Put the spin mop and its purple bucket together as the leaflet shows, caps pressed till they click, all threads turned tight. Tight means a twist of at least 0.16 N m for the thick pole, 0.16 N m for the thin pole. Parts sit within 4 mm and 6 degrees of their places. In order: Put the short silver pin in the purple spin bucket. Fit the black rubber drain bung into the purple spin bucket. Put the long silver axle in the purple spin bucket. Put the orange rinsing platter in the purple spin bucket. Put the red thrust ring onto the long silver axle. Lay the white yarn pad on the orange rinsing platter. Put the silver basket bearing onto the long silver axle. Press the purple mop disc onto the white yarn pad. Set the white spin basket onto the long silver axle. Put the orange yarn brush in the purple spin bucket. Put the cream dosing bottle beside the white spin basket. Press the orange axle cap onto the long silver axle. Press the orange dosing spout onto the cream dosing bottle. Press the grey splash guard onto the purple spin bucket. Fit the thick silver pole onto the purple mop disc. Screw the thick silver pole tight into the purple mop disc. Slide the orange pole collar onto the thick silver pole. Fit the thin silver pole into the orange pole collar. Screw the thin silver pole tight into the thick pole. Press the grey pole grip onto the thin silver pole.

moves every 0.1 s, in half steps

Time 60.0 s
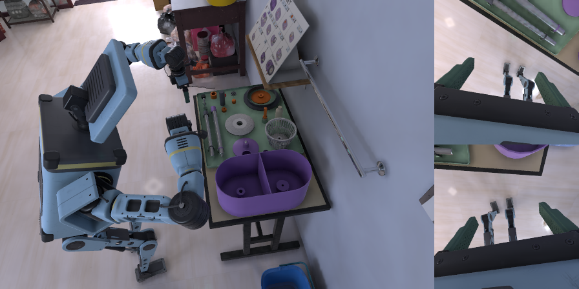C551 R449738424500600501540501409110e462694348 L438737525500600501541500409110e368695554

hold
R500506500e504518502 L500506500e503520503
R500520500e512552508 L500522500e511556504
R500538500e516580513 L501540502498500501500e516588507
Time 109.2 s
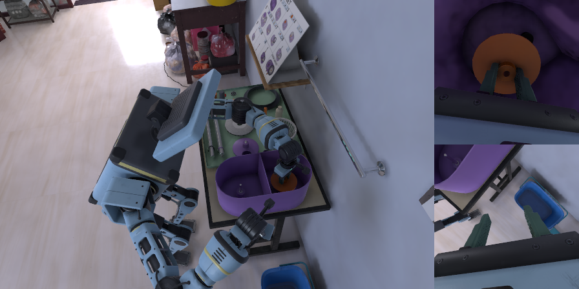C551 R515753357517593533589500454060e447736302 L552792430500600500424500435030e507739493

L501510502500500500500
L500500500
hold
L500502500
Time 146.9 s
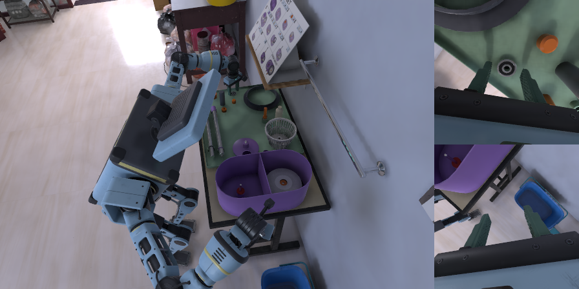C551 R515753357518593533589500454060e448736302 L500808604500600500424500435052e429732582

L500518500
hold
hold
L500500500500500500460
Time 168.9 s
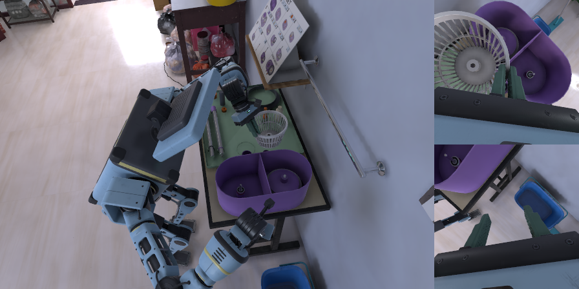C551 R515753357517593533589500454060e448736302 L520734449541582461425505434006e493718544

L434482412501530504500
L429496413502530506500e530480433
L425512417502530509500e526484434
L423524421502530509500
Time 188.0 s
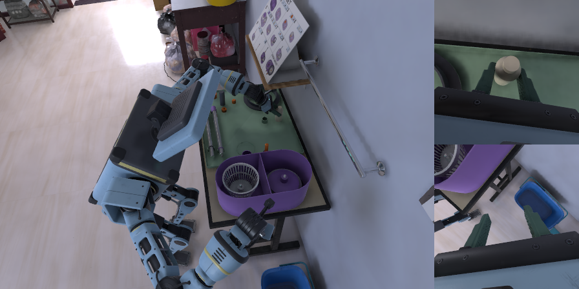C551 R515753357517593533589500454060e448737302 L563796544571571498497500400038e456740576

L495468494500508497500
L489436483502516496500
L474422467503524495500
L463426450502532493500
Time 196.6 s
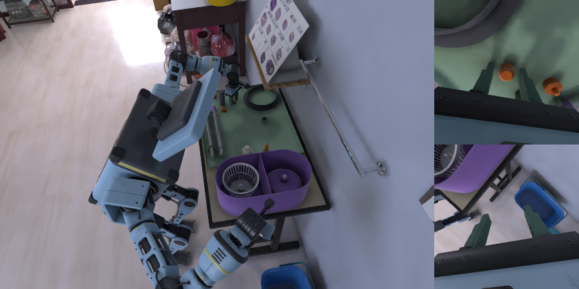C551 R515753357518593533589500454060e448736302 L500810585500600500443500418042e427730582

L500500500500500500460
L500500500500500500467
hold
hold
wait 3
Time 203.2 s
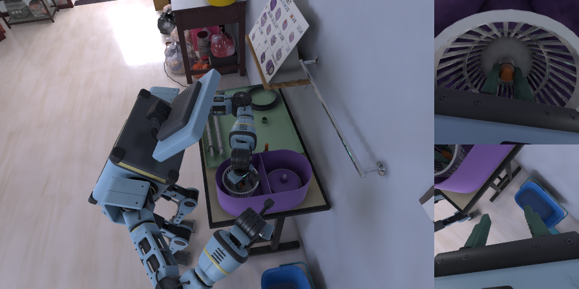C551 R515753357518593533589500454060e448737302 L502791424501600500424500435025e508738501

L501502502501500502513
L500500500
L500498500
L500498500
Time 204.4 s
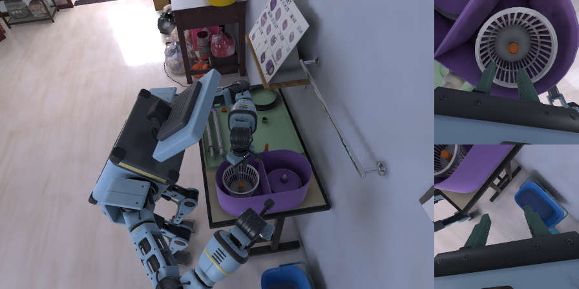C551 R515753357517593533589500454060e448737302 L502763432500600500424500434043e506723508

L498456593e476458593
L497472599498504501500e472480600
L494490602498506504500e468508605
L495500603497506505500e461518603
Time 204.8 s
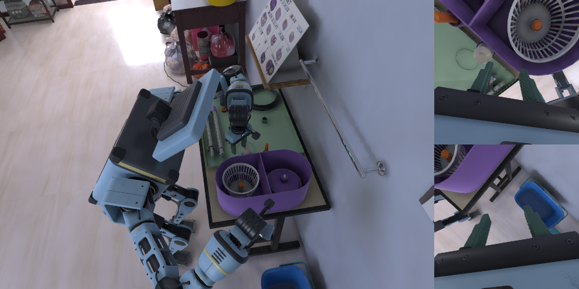C551 R515753357518593533589500454060e447736302 L502756453499600498423498436047e500719529

L495510603497506505500e454524601
L493520603498508504500e446528598
L493528600497508503500e438526597
L494534599497506503500
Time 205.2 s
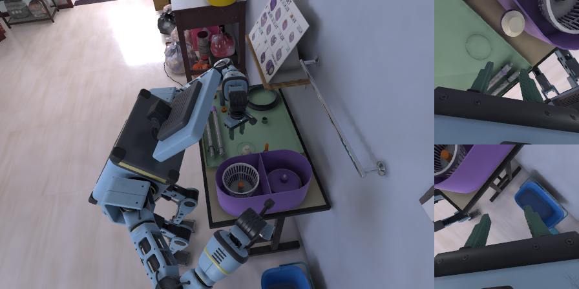C551 R515753357517593533589500454060e448737302 L500760475496600495420494441047e488725552

L496536598498506501500
L493540597501508502500
L493540595501508502500
L493540597501506502500
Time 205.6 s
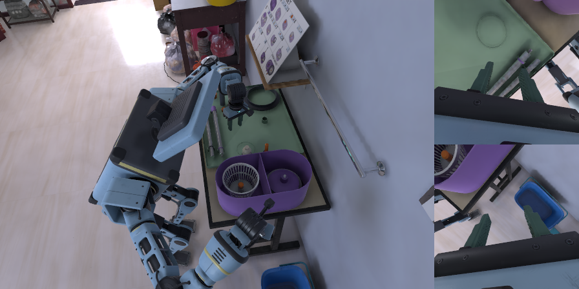C551 R515753357518593533589500454060e448737302 L499768497495600494417492445047e471731568

L490540597500506500500
L486538595500506500500
L485538597502506499500
L482538596502508499500
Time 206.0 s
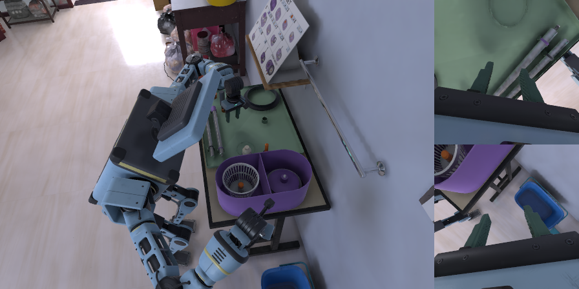C551 R515753357518593533589500454060e448737302 L496777518494600495414492449047e449733579

L481538595502508499500
L481538595503506497500
L479538596503506497500
L479538596503506497500
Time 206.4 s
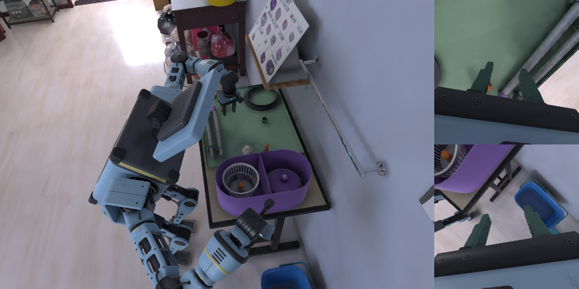C551 R515753357518593533589500454060e448737302 L492786539495600496411494454047e429731582

L479540596505508496500e428494501
L479540593503508495500
L481540592503506495500
L482538581505504496500
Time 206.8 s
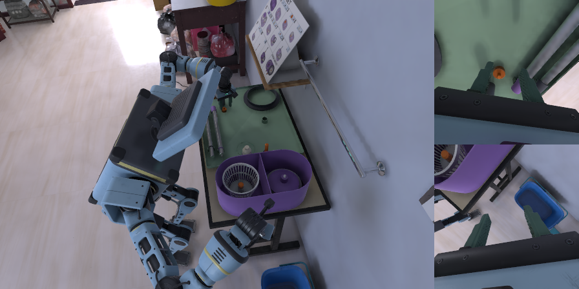C551 R515753357518593533589500454060e447736302 L487795560498600498409498459047e415729582

L486532561505504496500
L491518533
L496506511
hold
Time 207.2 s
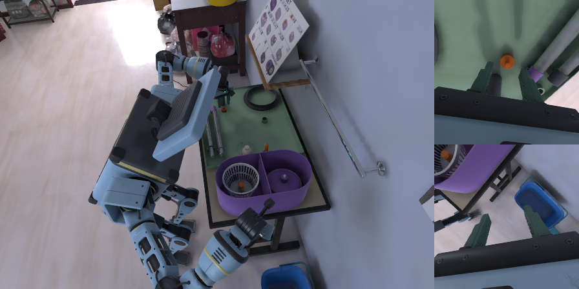C551 R515753357518593533589500454060e447736302 L485799568500600500408500460047e411728581

L502500499500500500500
L502504499
L500530497
L499554498e510508502
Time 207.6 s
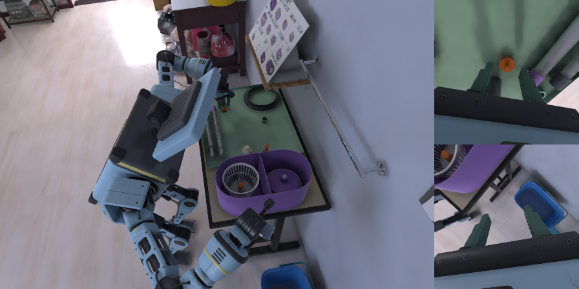C551 R515753357518593533589500454060e448736302 L485804568500600500408500460047e411728581

L499552498
L500536500
L500518500
hold
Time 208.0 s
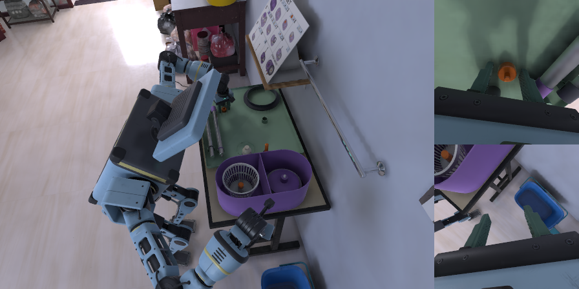C551 R515753357518593533589500454060e448736302 L485810568500600500408500460047e414729582

hold
L499500498500500500460
L500500500500500500460
L500500500500500500460
L500500500500500500468
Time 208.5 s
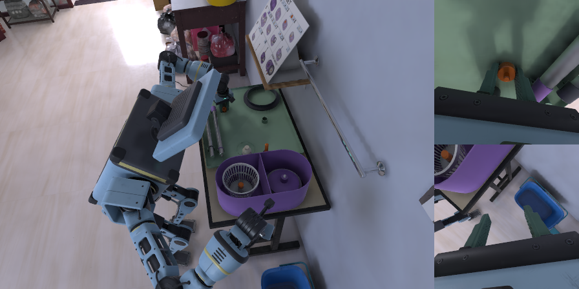C551 R515753357518593533589500454060e448736302 L485810568500600500408500460030e414729582

hold
hold
L504470489
L509440474
L517428455497502500500
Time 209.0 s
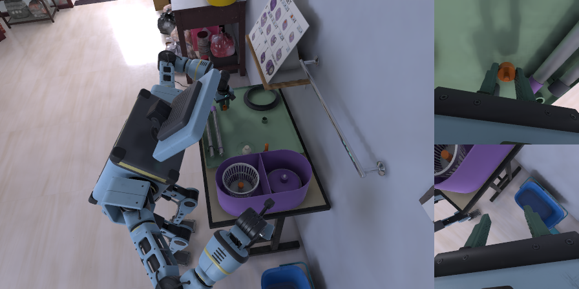C551 R515753357517593533589500454060e448736302 L486802564500600500408500460030e413729582

L521428438493504501500e518510503
L523430428493502501500e534512503
L524432423493502501500e541512505
L523438418
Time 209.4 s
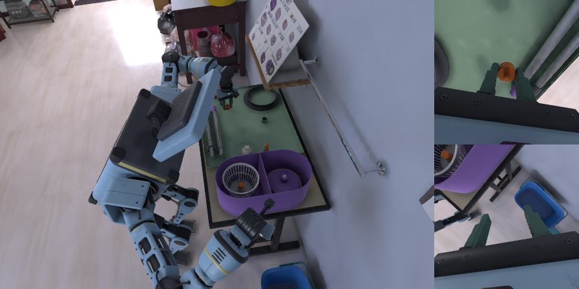C551 R515752357518593533589500454060e448736302 L491786548500600495407498462030e419731582

L524444414496502501500
L525452411496502501500
L525456408494502500500
L521458407
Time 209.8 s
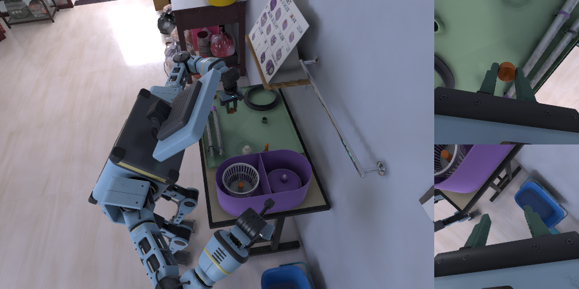C551 R515753357517593533589500454060e447736302 L496776528500600492407497464030e435732582

L521458407
L521458407
L521458407
L521460407
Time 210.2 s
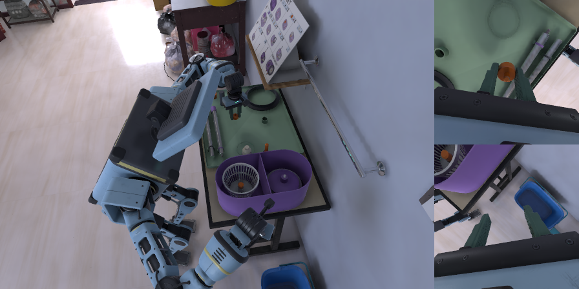C551 R515753357517593533589500454060e447736302 L501766508500600492407497464030e457732576

L522462405e601486446
L521466404501498502500e598478436
L521470404503498500500
L520476402504498499500
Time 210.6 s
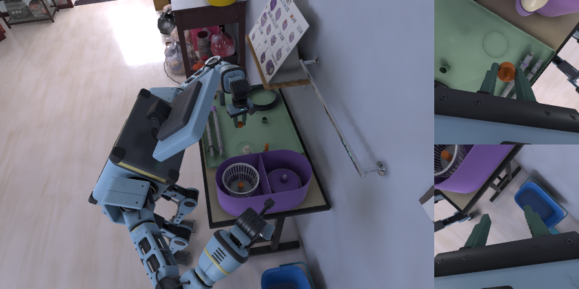C551 R515753357517593533589500454060e448736302 L505759487500600494407498463030e479728562

L521484401504498499500
L521490401506498500500
L520496402506498500500e562478409
Re500504500 L517504415503498500500e541466424
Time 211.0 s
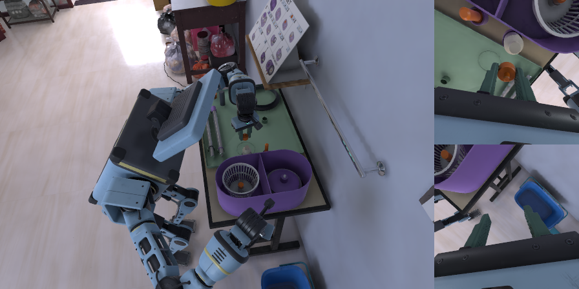C551 R515753357517593533589500454060e448736302 L510757465500600499408499461030e495724541

L513510434502498499500e526474441
L506508464e514490467
L502504490500500500500e504496489
hold
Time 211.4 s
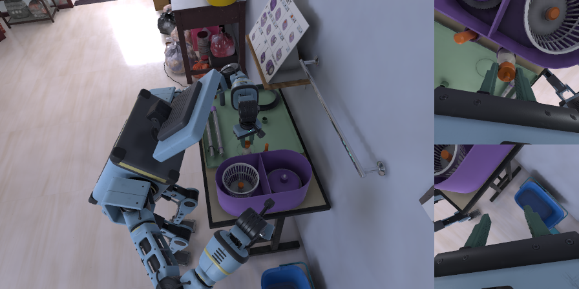C551 R515753357517593533589500454060e448737302 L511759459500600500408500460030e499721533

hold
L498506501
L500516503
L500518503
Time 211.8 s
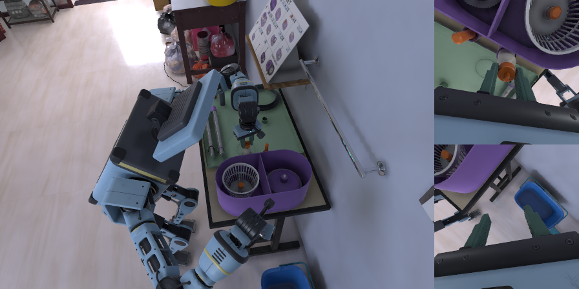C551 R515753357518593533589500454060e448737302 L511761459500600500408500460030e499721534

L500516503
L498514501
L500514500
hold
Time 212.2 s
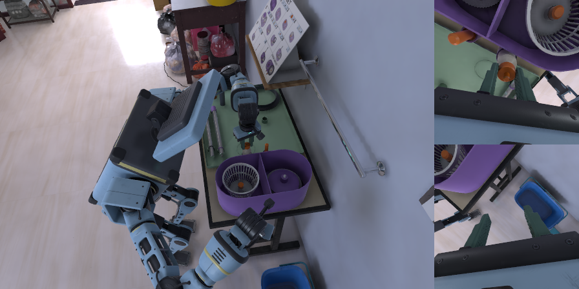C551 R515753357518593533589500454060e448737302 L511763459500600499408500460030e499723534

hold
L501510502
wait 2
L500502500
L500492500
L500482500
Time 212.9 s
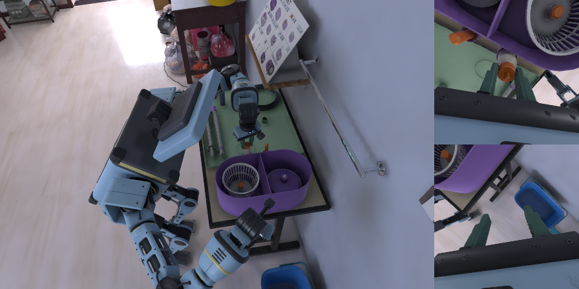C551 R515753357517593533589500454060e448737302 L511761459500600500408500460030e499723534

L498474501
L498482501
hold
hold
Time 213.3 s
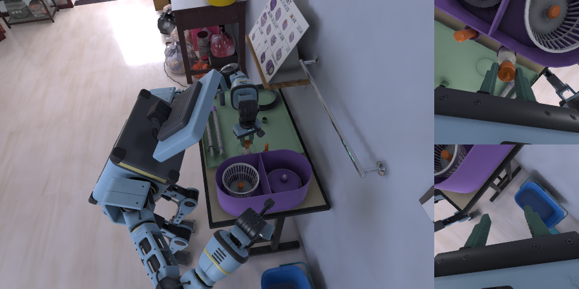C551 R515753357518593533589500454060e448737302 L511759459500600500408500460030e499721534

L502510499
L502518496
L502520496
L502518499
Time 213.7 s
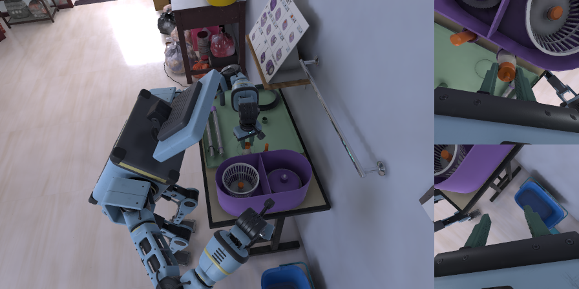C551 R515753357517593533589500454060e448737302 L512762459500600500408500460030e499723534

L500516500
L500514500
hold
hold
L501504502
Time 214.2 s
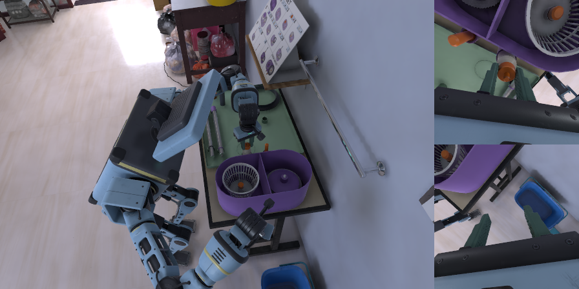C551 R515753357518593533589500454060e448737302 L511763459500600500408500460030e499723534

L500494500
L500492500
L500492500
hold
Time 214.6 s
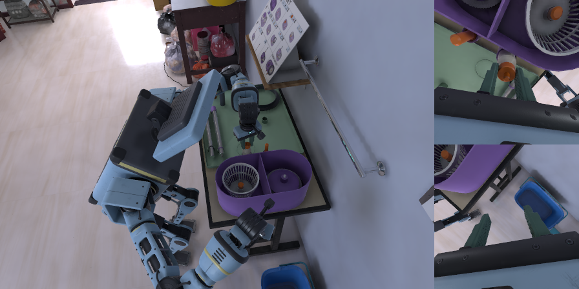C551 R515753357517593533589500454060e448737302 L512761459500600500408500460030e499723534

L498500501
L500506503
L500510503
L500512500
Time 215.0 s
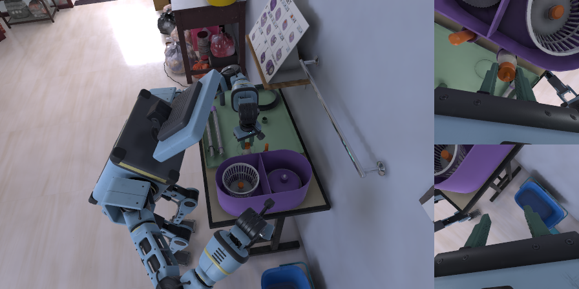C551 R515753357518593533589500454060e448737302 L511763459500600499408500460030e499723534

L500514500e498500504
hold
hold
hold
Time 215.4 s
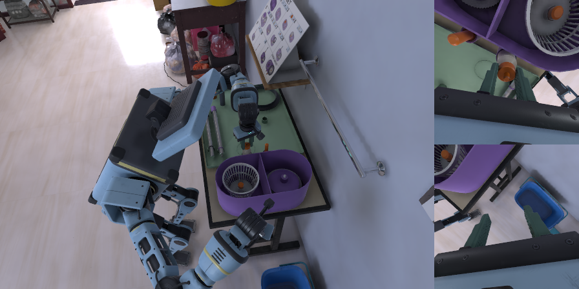C551 R515753357518593533589500454060e448736302 L511763459500600499408500460030e499723534

hold
L501502502
L501494502
L500492500
hold
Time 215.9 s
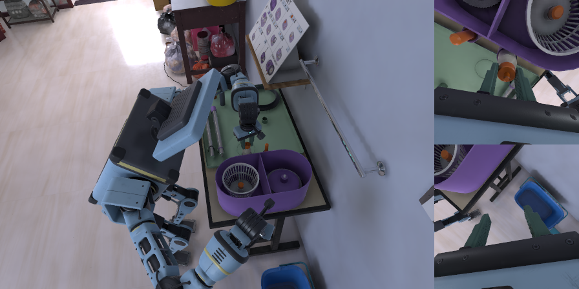C551 R515753357517593533589500454060e448736302 L511762459500600500408500460030e499722534

L499498498
hold
L500504497
L499508498
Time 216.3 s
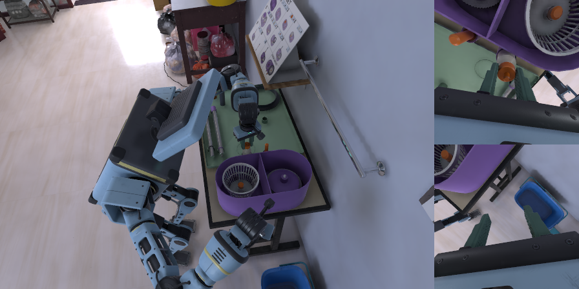C551 R515753357518593533589500454060e448736302 L511762459500600500408500460030e499722534

L499512498
L500514500
hold
L500504500
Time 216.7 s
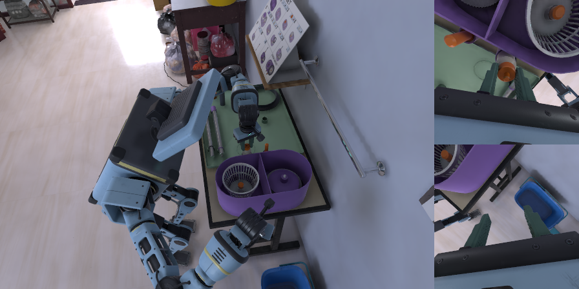C551 R515753357517593533589500454060e448736302 L511764459500600500408500460030e499724534

hold
hold
L500508500
L500518500
L500522500
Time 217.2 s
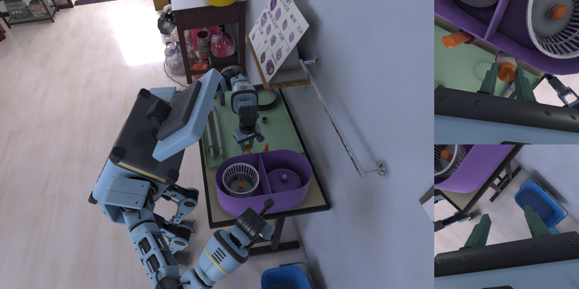C551 R515753357518593533589500454060e448736302 L511766459500600500408500460030e499724534

L500526500
hold
L500526500
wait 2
L500514500
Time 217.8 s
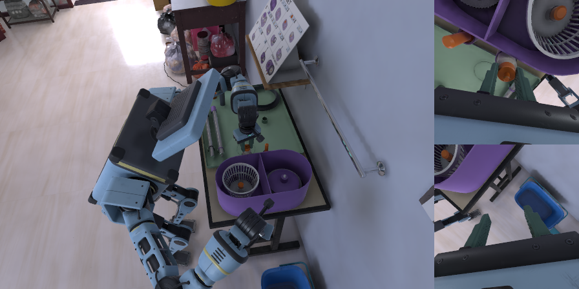C551 R515753357518593533589500454060e448736302 L511766459501600499408501460030e499725534

L500502500501500502513
L502500499
hold
hold
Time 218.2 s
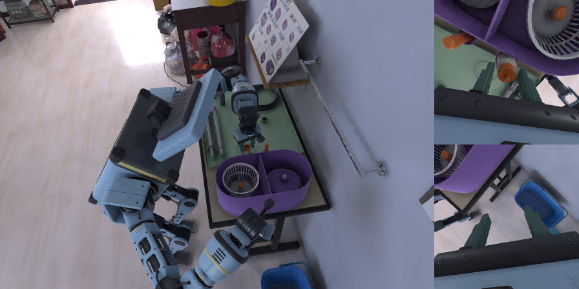C551 R515753357517593533589500454060e448736302 L511766458500600500408500460043e499724533

L498494501
L500464503497498500500
L502432509496492498500e489464512
L508426535492482491500
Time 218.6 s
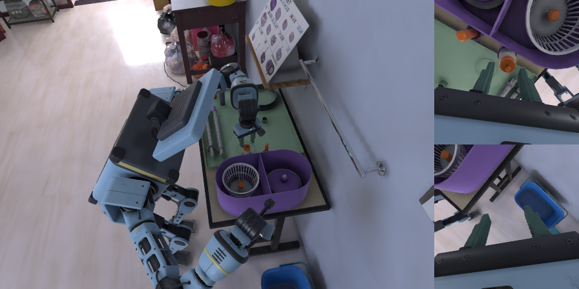C551 R515753357518593533589500454060e448736302 L512756460502600498410501456043e498721534

L512436563488472486479
L515456586486468486500
L517476598488468486500
L521496603488468486500
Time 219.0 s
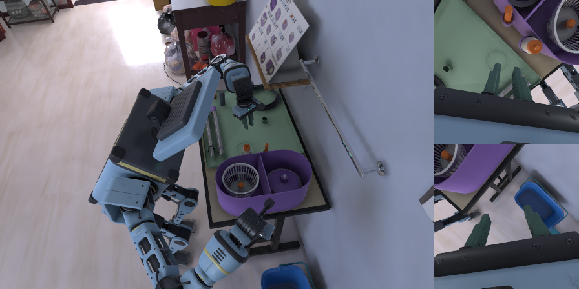C551 R515753357518593533589500454060e448736302 L515748479515598490423505436022e487719552

L522514604490468485500
L524530603491468486500e417528575
L524540600491466486500e413528568
L526548596494466487500e416530558
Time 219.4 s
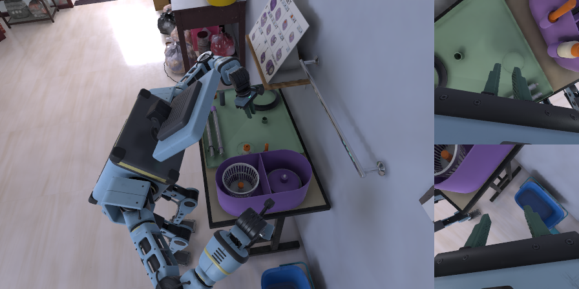C551 R515753357518593533589500454060e448737302 L520755501528595488442506419022e469726569

L527554595495468488500
L528556592494468490500
L528558592495468491500
L528558592495468491500
